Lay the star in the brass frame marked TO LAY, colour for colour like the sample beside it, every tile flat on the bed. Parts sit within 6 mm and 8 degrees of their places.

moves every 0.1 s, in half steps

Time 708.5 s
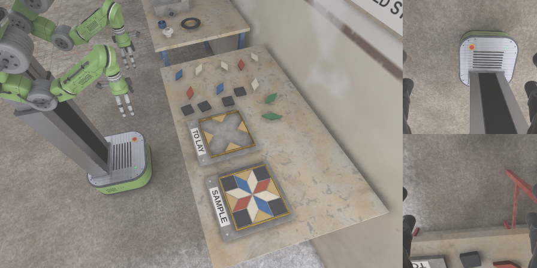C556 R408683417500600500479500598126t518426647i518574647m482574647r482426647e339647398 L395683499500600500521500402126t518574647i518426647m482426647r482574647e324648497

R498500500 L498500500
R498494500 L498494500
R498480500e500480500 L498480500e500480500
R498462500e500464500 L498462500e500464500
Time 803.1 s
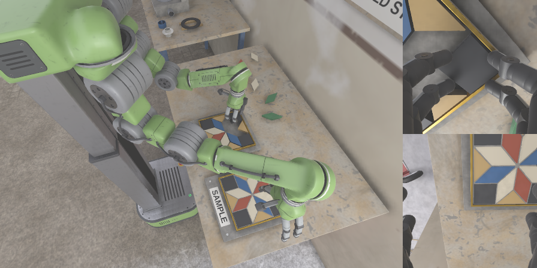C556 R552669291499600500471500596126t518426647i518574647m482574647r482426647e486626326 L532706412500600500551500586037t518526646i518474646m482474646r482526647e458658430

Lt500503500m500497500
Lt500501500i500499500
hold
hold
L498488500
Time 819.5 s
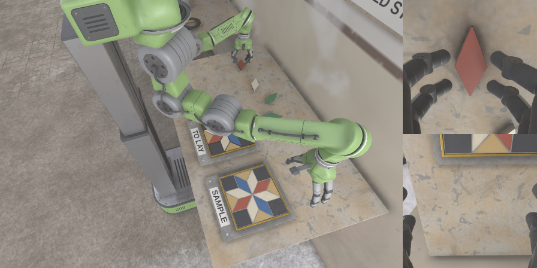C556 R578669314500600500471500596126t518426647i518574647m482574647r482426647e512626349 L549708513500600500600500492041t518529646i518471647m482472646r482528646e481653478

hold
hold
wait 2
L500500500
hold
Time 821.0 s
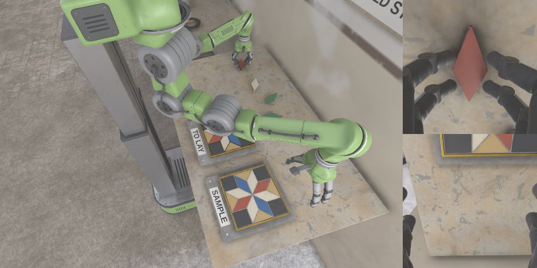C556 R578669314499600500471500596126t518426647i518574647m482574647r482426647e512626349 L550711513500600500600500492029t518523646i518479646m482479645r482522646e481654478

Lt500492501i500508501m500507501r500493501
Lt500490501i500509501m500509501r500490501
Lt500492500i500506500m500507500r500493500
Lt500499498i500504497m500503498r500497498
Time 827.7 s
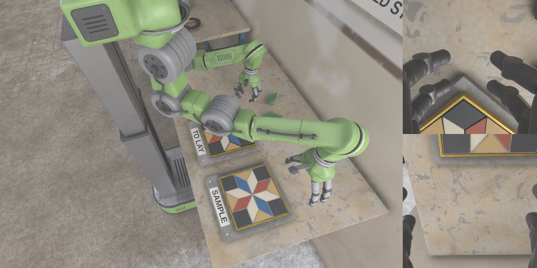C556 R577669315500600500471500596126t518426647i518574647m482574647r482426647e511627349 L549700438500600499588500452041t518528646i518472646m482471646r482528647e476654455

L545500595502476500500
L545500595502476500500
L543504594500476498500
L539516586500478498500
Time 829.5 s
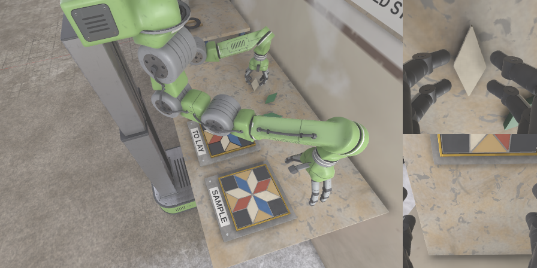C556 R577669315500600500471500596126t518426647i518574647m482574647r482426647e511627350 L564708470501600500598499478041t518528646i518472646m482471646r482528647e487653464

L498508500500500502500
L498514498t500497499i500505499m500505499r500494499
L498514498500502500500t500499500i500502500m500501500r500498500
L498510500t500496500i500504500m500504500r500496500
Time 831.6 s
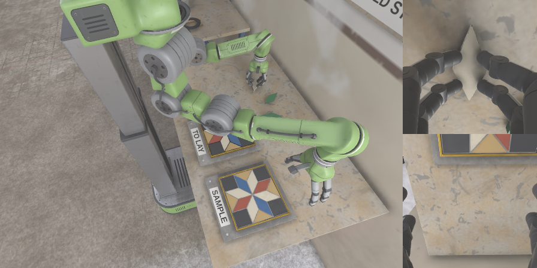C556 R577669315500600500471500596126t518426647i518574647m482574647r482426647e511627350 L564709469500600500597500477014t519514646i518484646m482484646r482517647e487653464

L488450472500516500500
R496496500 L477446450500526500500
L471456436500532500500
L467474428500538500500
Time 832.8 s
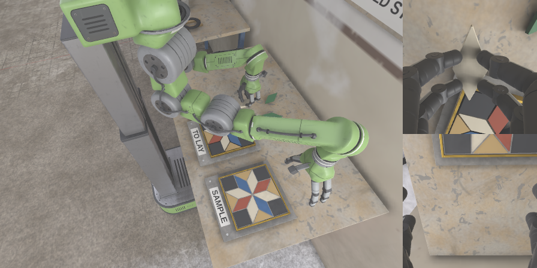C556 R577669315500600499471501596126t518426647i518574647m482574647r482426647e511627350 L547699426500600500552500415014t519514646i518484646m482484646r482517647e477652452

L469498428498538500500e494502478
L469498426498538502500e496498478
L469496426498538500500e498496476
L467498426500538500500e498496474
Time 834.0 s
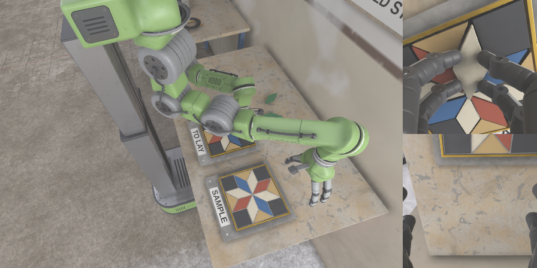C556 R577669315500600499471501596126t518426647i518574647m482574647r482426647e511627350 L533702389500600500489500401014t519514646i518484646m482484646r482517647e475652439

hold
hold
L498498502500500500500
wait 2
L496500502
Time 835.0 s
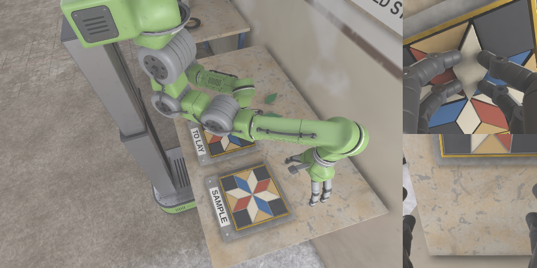C556 R577669315500600499471501596126t518426647i518574647m482574647r482426647e511627350 L533704389500600500489500401014t519514646i518484646m482484646r482517647e475652439

L498510502500496498500
L498508500500492498500
Lt500498499i500507498m500506498r500492497
Lt500503500i500500499m500500499r500499499
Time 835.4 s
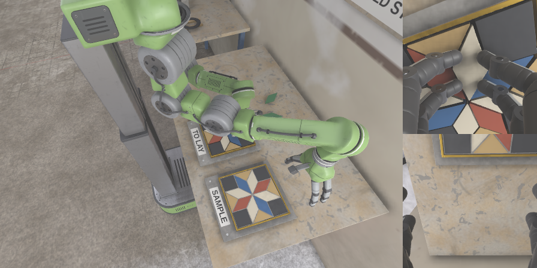C556 R577669315500600499471501596126t518426647i518574647m482574647r482426647e511627350 L533706389500600500493500400014t519514646i518484646m482484646r482517647e475653439

Lt500506501i500496500m500496500r500503500
L498500502t500506501i500495500m500495500r500504500
Li500495501m500495501
Lr500502500
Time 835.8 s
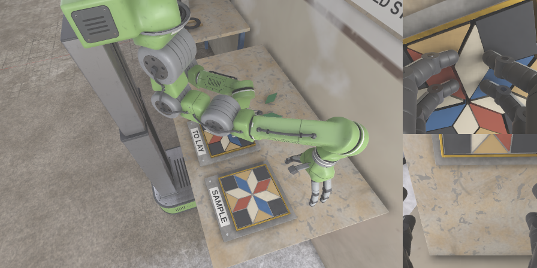C556 R577669315500600499471501596126t518426647i518574647m482574647r482426647e511627350 L533706389500600500493500400025t519520646i518479647m482479647r482520647e475653439

Li500499500m500499500
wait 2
L496482506500498500500t500504500i500497500m500496500r500504500
L496466512500494500500t500509500i500491500m500491500r500509500
L494450530500486500500t500514500i500486500m500486500r500514500
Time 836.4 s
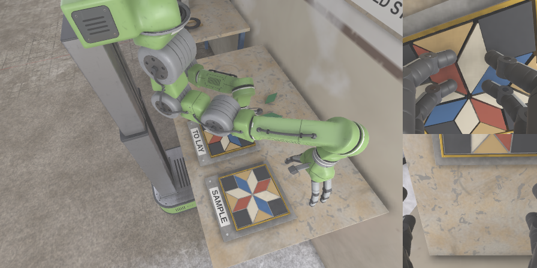C556 R577669315500600499471501596126t518426647i518574647m482574647r482426647e511627350 L533703390500600500495500400032t519524647i518477646m482476646r482524647e475652440

L493440550500478500500t500516500i500483500m500483500r500517500
L491438566500472500500t500517500i500482500m500482500r500518500
L489444576502468500500
L489452580502466502500m500493500
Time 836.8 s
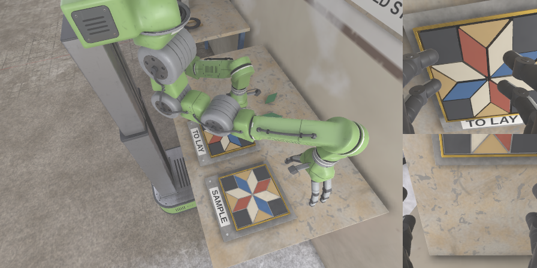C556 R577669315500600500471500596126t518426647i518574647m482574647r482426647e511627350 L531690403501600500514499401071t519544647i518457647m482457647r482543647e470650446

L489458580502464502500
L489462578502464502500i500499500r500501500
L489464578502466500500
L489466580502466500500
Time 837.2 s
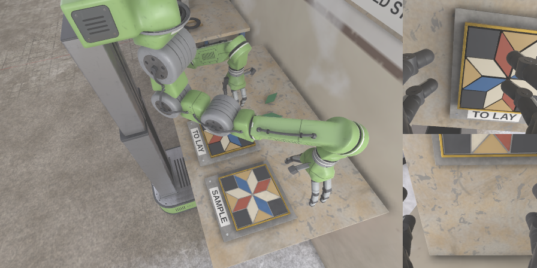C556 R577669315500600500471500596126t518426647i518574647m482574647r482426647e511627350 L529682419500600500539500408075t519546647i518455647m482455647r482545647e465646453

L489468580502466502500
L491472576502466502500
L491476570502470500500
L493482554502478500500
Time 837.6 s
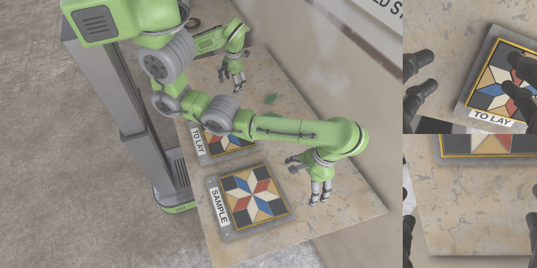C556 R577669315500600500471500596126t518426647i518574647m482574647r482426647e511627350 L527676435500600500560500420075t519546647i518455647m482455647r482545647e459641458

L494488534502484500500
Re500502500 L496494516e490476504
L496498506500498500500
R498498502500500500500
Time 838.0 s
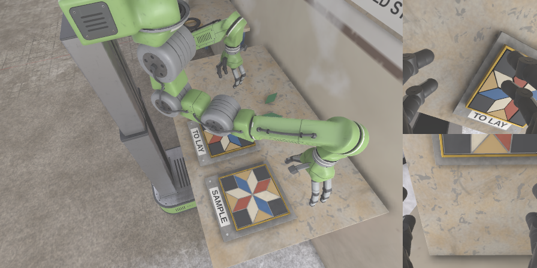C556 R577669315500600499471501596126t518426647i518574647m482574647r482426647e511627350 L527674440500600500566500425075t519546647i518455647m482455647r482545647e457637459

hold
hold
hold
hold
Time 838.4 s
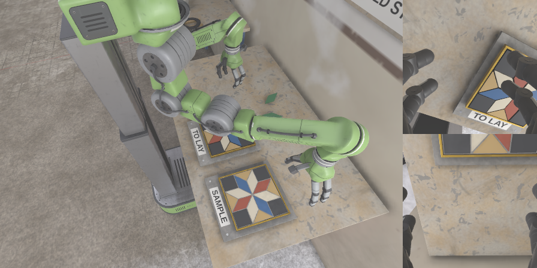C556 R577669315500600500471500596126t518426647i518574647m482574647r482426647e511627350 L527674440500600500566500425075t519546647i518455647m482455647r482545647e457637459

hold
hold
hold
hold
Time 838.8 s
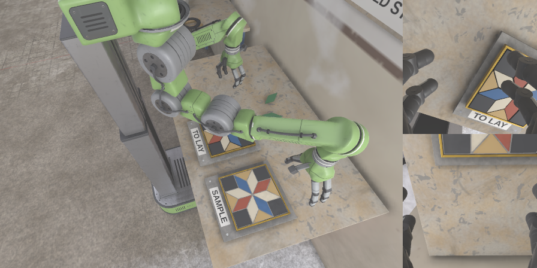C556 R577669315500600500471500596126t518426647i518574647m482574647r482426647e511627350 L527674440500600500566500425075t519546647i518455647m482455647r482545647e457637459

done
